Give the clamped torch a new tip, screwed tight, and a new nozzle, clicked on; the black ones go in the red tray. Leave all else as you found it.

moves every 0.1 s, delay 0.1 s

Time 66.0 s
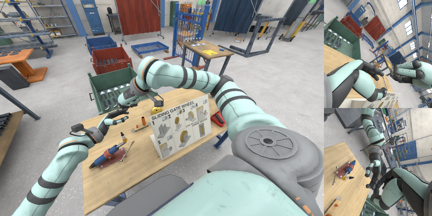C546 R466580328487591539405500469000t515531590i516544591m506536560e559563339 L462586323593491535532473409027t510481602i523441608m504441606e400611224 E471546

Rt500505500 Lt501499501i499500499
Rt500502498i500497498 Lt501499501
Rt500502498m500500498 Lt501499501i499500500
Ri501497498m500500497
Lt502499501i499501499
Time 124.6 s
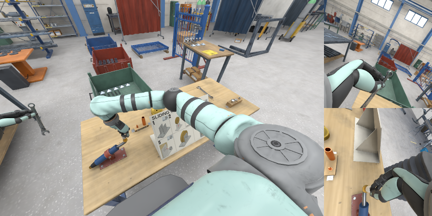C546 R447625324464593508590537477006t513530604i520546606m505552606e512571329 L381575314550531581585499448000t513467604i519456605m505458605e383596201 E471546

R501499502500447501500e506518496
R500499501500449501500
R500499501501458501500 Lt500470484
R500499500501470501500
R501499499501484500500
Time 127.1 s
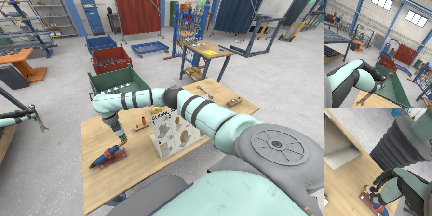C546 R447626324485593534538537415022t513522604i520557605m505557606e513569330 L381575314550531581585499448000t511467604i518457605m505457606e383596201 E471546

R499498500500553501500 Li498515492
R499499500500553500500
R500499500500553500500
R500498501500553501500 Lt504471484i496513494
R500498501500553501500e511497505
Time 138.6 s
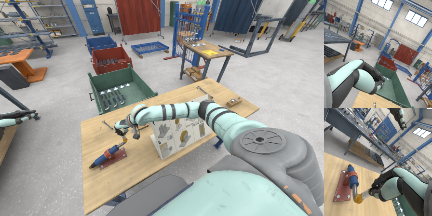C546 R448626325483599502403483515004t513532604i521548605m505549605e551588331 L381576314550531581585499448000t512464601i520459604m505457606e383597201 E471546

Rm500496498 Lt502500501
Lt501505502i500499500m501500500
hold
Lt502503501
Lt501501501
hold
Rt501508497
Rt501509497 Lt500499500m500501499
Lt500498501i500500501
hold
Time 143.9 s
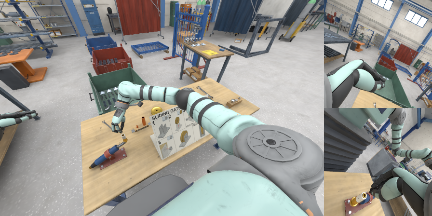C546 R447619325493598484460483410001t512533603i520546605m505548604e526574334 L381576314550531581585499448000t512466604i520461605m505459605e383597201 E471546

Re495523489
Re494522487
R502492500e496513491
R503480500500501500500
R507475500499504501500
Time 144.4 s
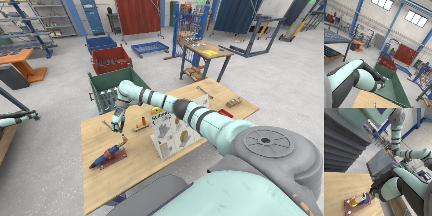C546 R447617325493598484460482410001t512533603i520546605m505548604e524584329 L381575314550531581585499448000t512466604i520461605m505459605e383596201 E471546

R512480502497507502500
R518485505496511504500
R524486506495516505500
R530486507493520505500
R535485508492523506500t502509497
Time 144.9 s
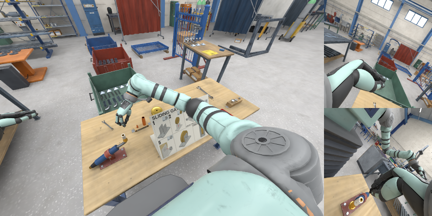C546 R456607328483597480443474422001t512533603i520546605m505548604e538586331 L381575314550531581585499447000t512466604i520460605m505459605e383596201 E471546

R538486509491524507500
R540488510491524507500
R542491510491525506500
R544495510491525506500e554516470
R546498511492525507500
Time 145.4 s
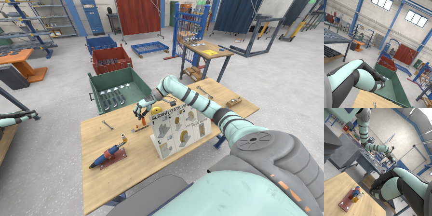C546 R476601333461590479419456462001t512533603i520546605m505548604e569593324 L381575314550531581585499447000t512466604i520460605m505459605e383596201 E471546

R546499511492525507500
R547500511491524507500
R547500510491524507500
R547500510492525506500
R546501511492525506500e527506451
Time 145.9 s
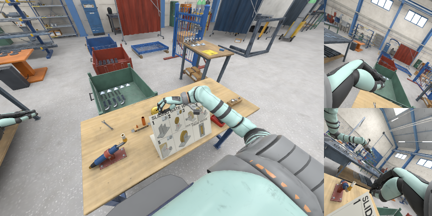C546 R502600340442580489419443510001t512533603i520546605m505548604e596599301 L380575314550531581585499447000t512466604i520460605m505459605e382596201 E471546

R546501511492525507500e520507451 Lt501496499
R546501510492525507500e517504452
R546501510492526507500e513502454
R546500511491526507500e510500458
R546500511491525506500
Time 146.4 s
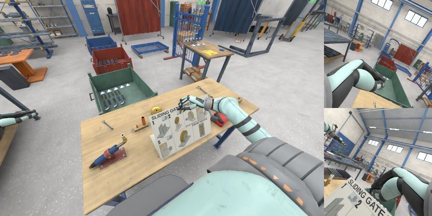C546 R527600347431572508443439554001t512533603i520546605m505548604e608601275 L380575315550531581585499447000t512466604i520460605m505459605e382596201 E471546

R546501511492525506500
R546501511492526507500
R545501510492526507500
R545501511492526507500e503493475
R545500511492526507500e498499480
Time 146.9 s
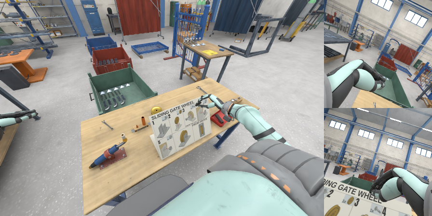C546 R552600354432566531484445582001t512533603i520546605m505548604e612597257 L380575315550531581585499447000t512466604i520460605m505459605e382596202 E471546

R545501511491526506500e492507484
R546501511491526506500e486517489
R546501512492526507500
R545501512492526507500
R545502512491527507500
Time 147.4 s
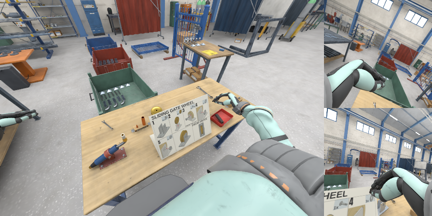C546 R577600361443564551532459586001t512533603i520546605m505548604e608601249 L380575315550531581585499448000t512466604i520460605m505459605e382596202 E471546

R545503512491527507500
R543509511491526506500
R541518511491526506500t501508498
R538526511492525506500
R533535509492523506500
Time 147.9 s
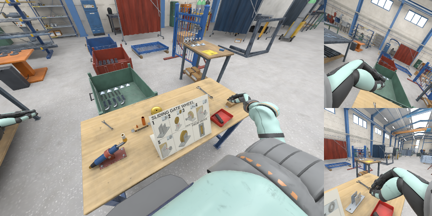C546 R602605368463568564573478565001t511533604i520545605m505548604e600610256 L380575315550531581585499448000t512466604i520460605m505459605e382596202 E471546

R527541508493521505500
R522545507493519504500
R519547506493517504500t502509497m500496499
R519547505494517505500
R517545505494516504500
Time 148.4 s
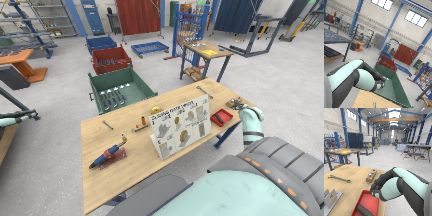C546 R617628372480572566593492536001t511533604i520545605m505548605e587619265 L380575315550531581585499448000t512466604i520460605m505459605e382596202 E471546

R514541505495514504500
R511533504495511503500
R507524502496507502500
R504514501498505501500
R501506500
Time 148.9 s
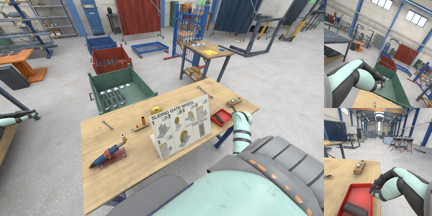C546 R625645374490576564599499517001t511533604i520545605m505548605e578622273 L380575315550531581585499448000t512466604i520460605m505459605e382596201 E471546

hold
hold
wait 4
R499499499t503509497m500495498
R498499499
hold
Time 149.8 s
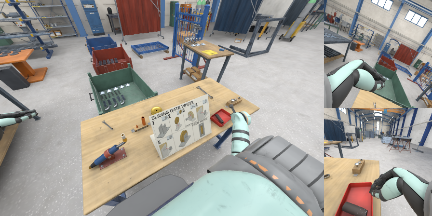C546 R625647374491577564599499515001t511533604i520545605m505547605e577623274 L380575315550531581585499448000t512466604i520460605m505459605e382596201 E471546

hold
hold
R502505511
R505513524500500501500
R506519532
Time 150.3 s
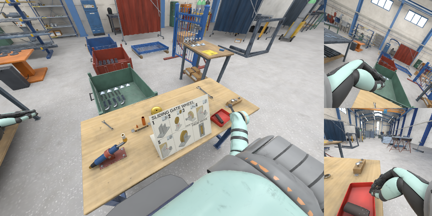C546 R625649378490576564599500515001t511533604i520545605m505547605e577622276 L380575315550531581585499448000t512466604i520460605m505459605e382596202 E471546

R507522536500501500500
R506524533
R504524525
R501522514
R499520505
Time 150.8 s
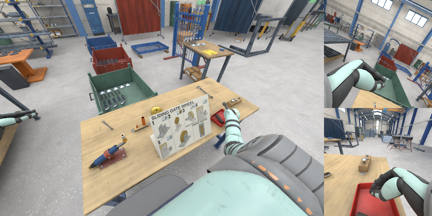C546 R628662394490577564599500514001t511533604i520545605m505547605e579615295 L380575315550531581585499448000t512466604i520460605m505459605e382596201 E471546

R500515501
R500511499
R500509499
R500508500
R500505499
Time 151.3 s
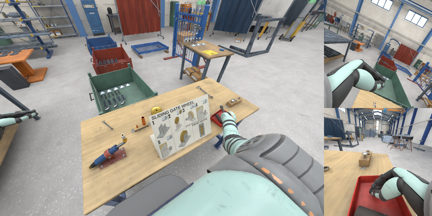C546 R628671395491577564599500514001t511533604i520545605m505547605e578611302 L380575315550531581585499448000t512466604i520460605m505459605e382596201 E471546

hold
hold
Rt502507498i499496499m500496499
Rt501502499i500499499m500499499
Rt500499500i500501500m500501500
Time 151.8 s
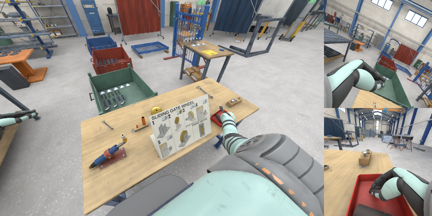C546 R628672395491577564599500514001t511533604i520545605m505547605e578610303 L380575315550531581585499448000t512466604i520460605m505459605e382596201 E471546

Rt500499500
Rt500498500i500502500m500502500
Rt500498500i500502500m500503500
Rt500494500i500507500m500506500
Rt501493500i499509500m500508500
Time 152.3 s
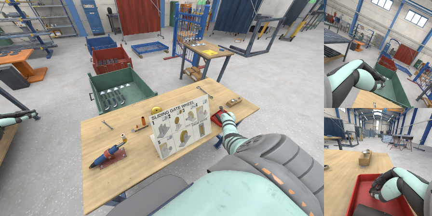C546 R628672395491577564599500514007t511530604i521548605m505550605e578610303 L380575315550531581585499448000t512466604i520460605m505459605e382596201 E471546

Ri499507500m500505500
Ri500503500m501501500
hold
hold
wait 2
R501483497
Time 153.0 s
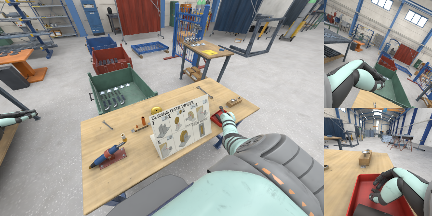C546 R628672395491577564599500514019t512523604i520556605m506555605e578610303 L380575315550531581585499448000t512466604i520460605m505459605e382596201 E471546

R501467495e504511477
R500458491500499501500
R500451490501498501500
R499449489503496501500
R498450487504493501500
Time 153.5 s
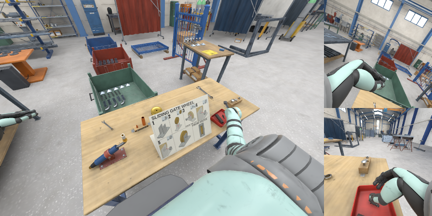C546 R628655392489576564599501515019t512523604i520556605m506555605e580615292 L380575315550531581585499448000t512466604i520460605m505459605e382597201 E471546

R497450486505492501500e516501477
R497449486505492502500
R498450486505491502500
R498450486505491502500
R498449485505492502500
